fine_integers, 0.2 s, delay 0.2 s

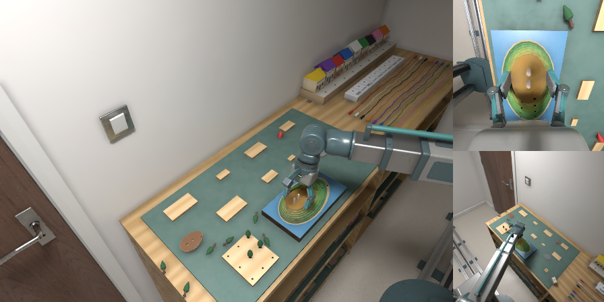R 561 299 915, -1 20 -98, 100 5 0, 65. Base. Camera 247 843 1696, 56 -48 -68, -69 -72 -7
56079,29945,91541,-20532,-21676,-2131,6482,0,0,0

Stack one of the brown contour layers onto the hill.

56079,29945,91342,-20486,-21625,-2211,7497,0,-3,-1
